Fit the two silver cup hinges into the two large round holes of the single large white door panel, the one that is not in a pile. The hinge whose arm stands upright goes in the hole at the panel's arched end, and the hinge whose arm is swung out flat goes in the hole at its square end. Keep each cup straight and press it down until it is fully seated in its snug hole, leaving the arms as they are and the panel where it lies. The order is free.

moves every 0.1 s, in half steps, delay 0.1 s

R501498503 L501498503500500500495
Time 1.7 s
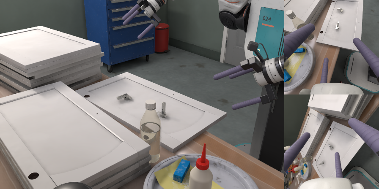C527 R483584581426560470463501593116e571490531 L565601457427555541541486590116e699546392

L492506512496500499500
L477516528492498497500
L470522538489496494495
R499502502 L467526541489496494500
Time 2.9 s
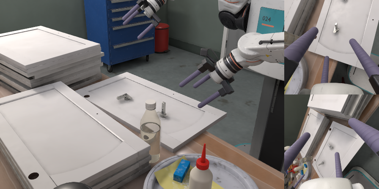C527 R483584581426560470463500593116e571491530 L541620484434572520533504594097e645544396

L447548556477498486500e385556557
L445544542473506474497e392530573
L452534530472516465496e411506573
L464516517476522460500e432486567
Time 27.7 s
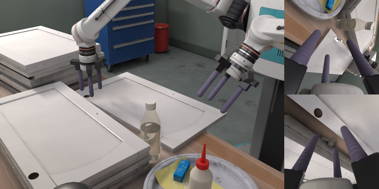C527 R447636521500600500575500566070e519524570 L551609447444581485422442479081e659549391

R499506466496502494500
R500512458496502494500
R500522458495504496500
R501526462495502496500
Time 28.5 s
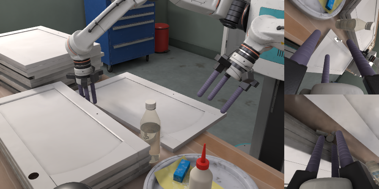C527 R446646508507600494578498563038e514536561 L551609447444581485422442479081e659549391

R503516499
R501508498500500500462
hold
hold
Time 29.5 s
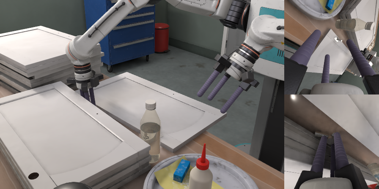C527 R446650508507600494578498563025e514539560 L551609447444581485422442479081e659549391

R514470507 L472494532513520505500
R518452508496500499500 L461494544517524506500
R526438505491500497500 L455494550520528509495
R539424499481502493500 L449494554521532512500
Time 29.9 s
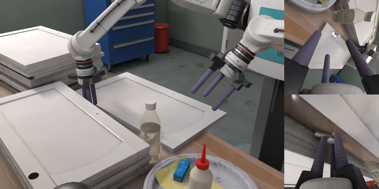C527 R448644509507600493578499563025e515533563 L545609453441580498421441484078e658552390

R552416491470504488500 L448494558522534516500
R569418486459504484500 L445496561521532518500
R582424482450504478500e522484607 L444496563521532520497
R594436480443504476500e526492602 L442496562520530522500
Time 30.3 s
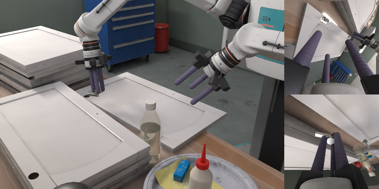C527 R459628507513595472579507560025e519524582 L533608466436573525424435493076e653562391

R600446480439506474500e524508602 L443500561522528522500
R603456483439506474500e521526603 L446502557519526524500
R603460485440504473500e517544597 L450504552516520522500
R602464487442502473500e515556586 L456506546512516519500
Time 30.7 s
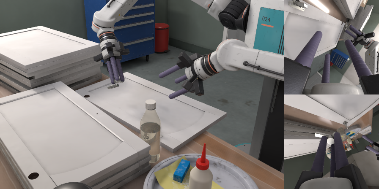C527 R479616503526571434584517551025e526524606 L520608479434557549434425499073e644574394

R595466489443502476500e512562574 L463506540512512515497
R583470493450502478500e510572567 L472506532511510512497
R570474495460502482500 L478506526507508511500
R554480498469500485500 L483506519504504508500
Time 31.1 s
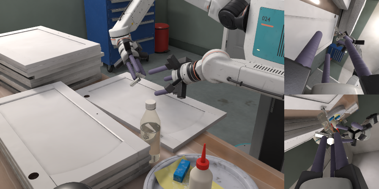C527 R499609501533534412589521542025e529536624 L511610488434545560442418499069e637584398

R539484499478500490500 L488502515502502505500
R523490500487500495500 L495500507
L499500502
R506498502
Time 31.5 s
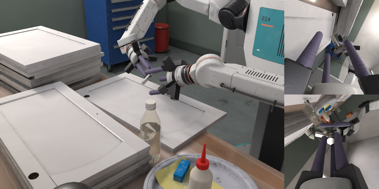C527 R507606500535515407590520537024e532548632 L508611491434542562446416499070e634587400

hold
hold
hold
hold
L492504510497498508478
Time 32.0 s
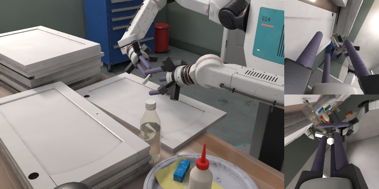C527 R508606501535515408590520537024e532549632 L508611491434542562446416498070e634587400

L483510517495498513463
L479512522
L480510521499498504460
L483508517
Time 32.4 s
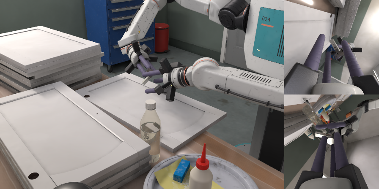C527 R508606500535515408590520537024e532549632 L504614495431539561451413500039e631589402

L487506512
L494502506
L499500504
hold
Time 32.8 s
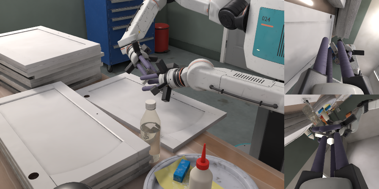C527 R508606500535515408590520538024e532549632 L501615497430539560451413500030e628590405

L502498501
hold
L503498499502500501470
hold
L504496501500500500500
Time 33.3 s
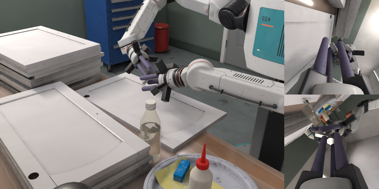C527 R508606500535515408590520538024e532549632 L501615498430539561451413499030e627590405

L504496501
hold
R502496501500500500500
hold
hold
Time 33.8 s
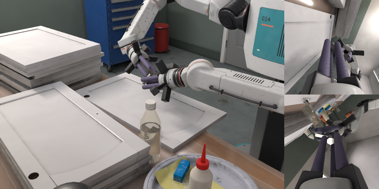C527 R508606501535515408590520538024e532549632 L501615498430539560451413499016e627590405

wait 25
R504498501500500500512
hold
hold
hold
hold
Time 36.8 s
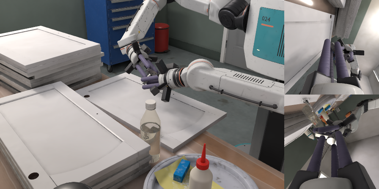C527 R508606501535514408590520538036e532549632 L501615498430539561451413499016e627590405

R499496508502500501500
R493494519504502501504
R486496529510502501500 L504498499495502502500
R482500534521504501506e508430482 L506498496487504506500
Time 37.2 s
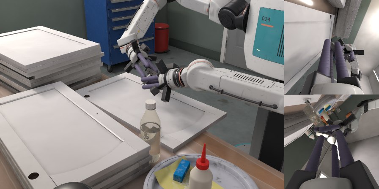C527 R506606502535516408591520537040e533547633 L501615498430539561451413499016e627590405

R475502534529508502500e511404468 L504500495480504510500
R472504531535510504505 L503504499475506512500
R469510527539510505500 L499508502468510514500
R469512523540512506504 L497508503461512516500
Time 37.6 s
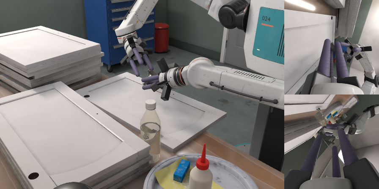C527 R501607510529534411592514536051e536529628 L501616497430542557457411513016e627586405

R467514520540514506500 L495514502456514516500
R470514519539516505505 L494514504454514518500
R470516519538518507500 L494514504452516517500
R470516519539518509504 L494516504452516515500
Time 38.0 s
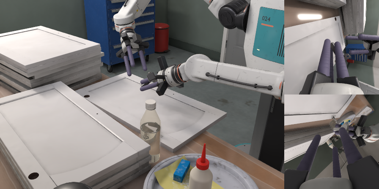C527 R493610514519560423595507529060e540511615 L499619498430551550472416546016e622577406

R469516517537520509500 L492516504452518515500
R469516517537522511503 L492516504452518515500
R469516517536522513500e522448389 L494516504453520513500
R469514517536522513503 L496516505454520511500
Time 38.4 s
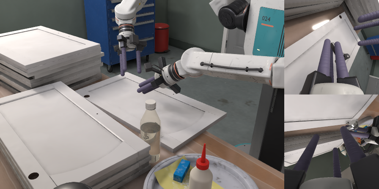C527 R485615518504581441598507516067e545497597 L497623499429559539489436576016e616567411

R469516517534522512500 L495516502454520509500
R467516516533522516500 L495520502454522509500
R469516515530522517500 L494520504452522509500
R474514514527520514504 L494520504453522507500
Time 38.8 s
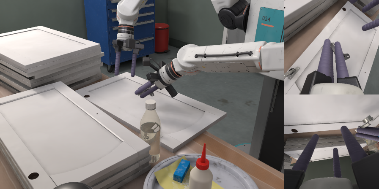C527 R478619522487592464599515503070e550489572 L495628499430565529507466594016e609557418

R479510512523518512500 L495522502454522505500
R482508510519516513500 L495524502454524505500
R487506508513512511500 L497526503456524504500
R492502506510508508500 L497526501459522503500
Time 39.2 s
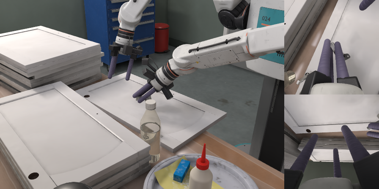C527 R472622524475595483597524492074e555490551 L493634500431570517526502597016e603547428

R497500503507504505500 L497526501463520502500
L497524501470516500500
L499520502477512500500
L501516503483508500500
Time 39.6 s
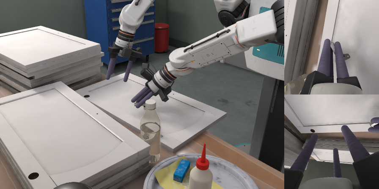C527 R471623525471595489595528490074e557491544 L492640500432573508540528587016e598542439

L503510499489504500500
hold
hold
hold
